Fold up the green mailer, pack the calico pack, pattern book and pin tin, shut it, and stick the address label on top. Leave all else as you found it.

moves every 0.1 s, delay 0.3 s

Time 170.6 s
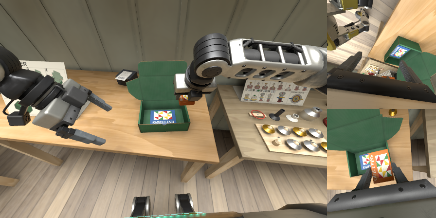C548 R517573326497588547600500506054e592529296 L456567291549587508483500599106e371514244 E497548

R478530512
R478529513
R478529512
R479527511
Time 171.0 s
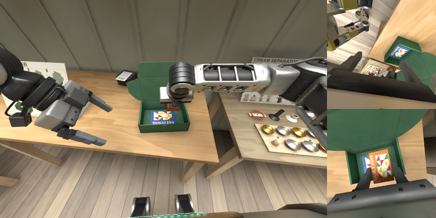C548 R507588332498589547600500505054e581537301 L456568291549587508483500599106e371515244 E497548

R487517507
hold
R500500500
hold
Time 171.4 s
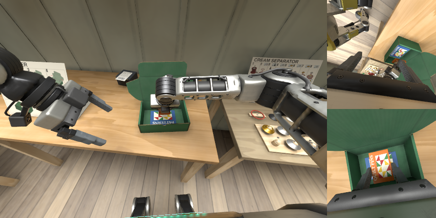C548 R498600337498589546600500505054e571544303 L456567291549587508483500599106e371515244 E497548

R500502500
R500511500e500503500
R501521500e499508499
R501526500e498511498
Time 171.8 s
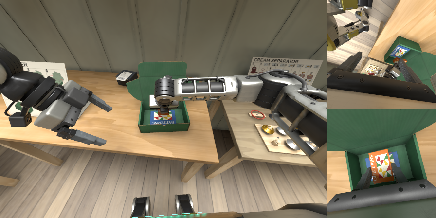C548 R498601338498588547600500505054e570545303 L456567291549586508483500599106e371515244 E497548

R500527500
R500524500
R500519500
R500514500
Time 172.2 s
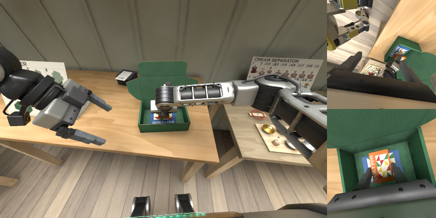C548 R498609338498588547600500505054e570547302 L456567291550586509483500599106e371515244 E497548

R500511500500500500510
R500506500500500500508
hold
hold
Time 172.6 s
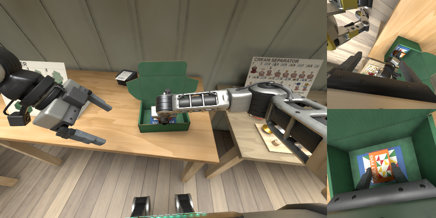C548 R498617338498588547600500505055e569552301 L456567291549586508483500599106e371515244 E497548

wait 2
R500487500 L497499523502518504490
R501472500500499500500 L495497546503536507480
R503461501500497500500e508476505 L495497556503542508500
R508456499498493499493 L495497554504543508491
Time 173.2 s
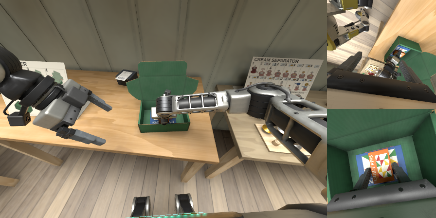C548 R498618338498588547600500505062e568553301 L456567292549587507486500599104e372515244 E497548

R519457496495481498500 L494496552505543507500
R532464495493470497494 L494497552505543506492e544498547
R539468497492464497500 L495499548507543505500e544499540
R539469500491462496496 L496500541508542504494
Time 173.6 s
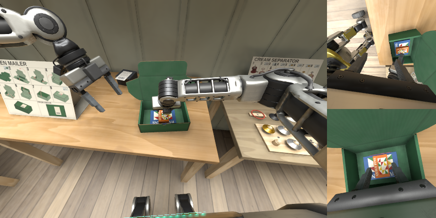C548 R500600337494589545599499514055e573544303 L454565316535592484548497588077e385507268 E497548

R538465507492462495500 L497501534509542502500
R537462514493463494497 L498503529509543500495
R535460521494464493500 L500504523509543498500e520504511
R532461527495465492497 L502504519510542497495e514503508
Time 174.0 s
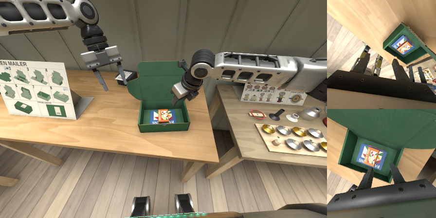C548 R517585337480594527578499563046e592533295 L452565335517596476591494541063e403507286 E497548

R528469533496466492500 L503504517510542496500e509504505
R523481536496467492500 L503505516509542495496e506505504
R514502536498471493500 L504506515509542495500e504505503
R505518533499477494500 L504505515509542495495e504506504
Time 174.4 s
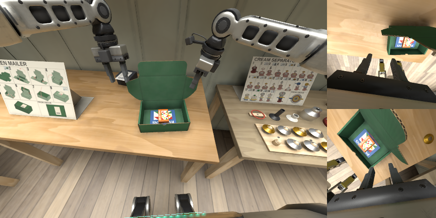C548 R532568347481598508535499594040e595525293 L453566345507598482597489477053e413510292 E497548

R502517520500487496500 L505504515509543495500e503507503
R501507508 L505504515509543495496e503506503
L506504514509542495500
R500501500501500499500 L506504513508539496500
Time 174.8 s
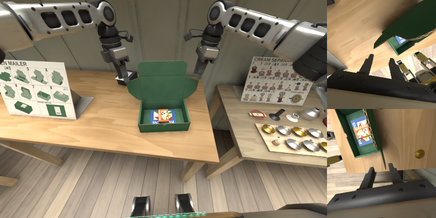C548 R537569361488599497496502600040e582523301 L455568352506599492563490423044e415513293 E497548

L503503509505524497500
L501501503502509499500
R500500500
hold
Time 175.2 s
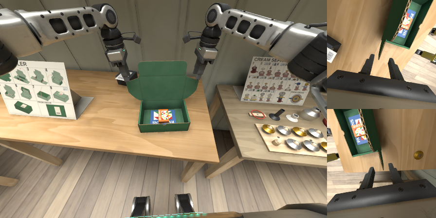C548 R537570362490599498495501600040e580523301 L457570357510599499508498400040e417516295 E497548

hold
hold
hold
L500500499
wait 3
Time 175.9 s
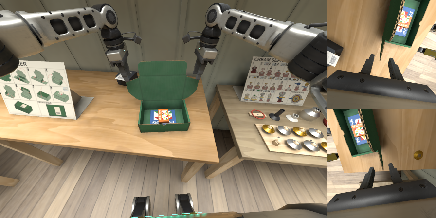C548 R537570362490599498495501600040e580523301 L457570358510599499505499400040e417516295 E497548

R500510500500500500495 L500510501500500500495
R500520500500500500490 L500520501500500500490
R500525501 L500525501
R500523500 L500523501
R500514499 L500514501e500502499
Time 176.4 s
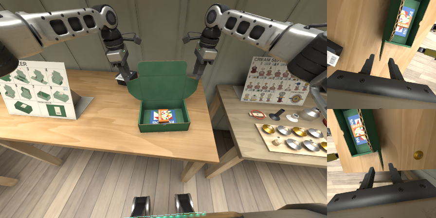C548 R537572362490599499495501600035e580524302 L457572358510599499505499400036e416517295 E497548

R501504500500500500486 L500504500500500500485e501497500
R500500500 Le499500499
R500500500500500500484 L500500500500500500485
hold
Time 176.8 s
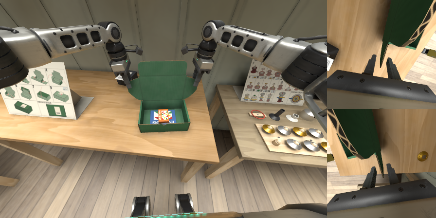C548 R537581362490599498495501600030e581529301 L457581358510599499505499400030e416521295 E497548

R500500499500502500500 L500501499500498500500
R499500495500514500500 L501501494500487500500
R498500490500526500500 L502501490500474500500
R497500487500531500500e514497494 L504501488500468500500e488492494
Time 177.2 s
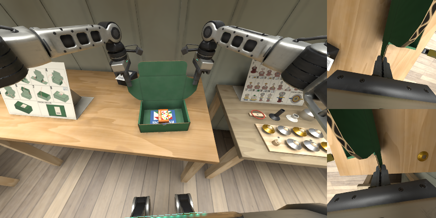C548 R537581362490599498495501600002e580529302 L457581358510599499505499400002e416521295 E497548

R495500487500532500500e512496494 L506501488500468500500e491489494
R493500488500532500500e508496496 L507501489500468500500
R492500489500532500500 L508501489500467500500
R491500489500532500500 L510501490500467500500
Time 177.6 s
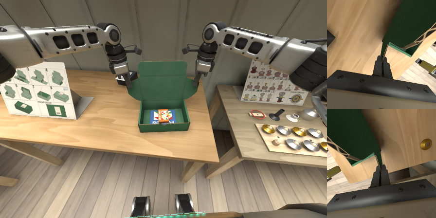C548 R536581358490600502527501596002e585528300 L458581354510599503536500407002e412519293 E497548

R490500490501532500500 L511501491501467500500
R488501491501532501500 L512501492501468499500e504491501
R488501491502532501500 L512502493502468499500e505490501
R487501492503532501500 L513502494503468499500e506492501
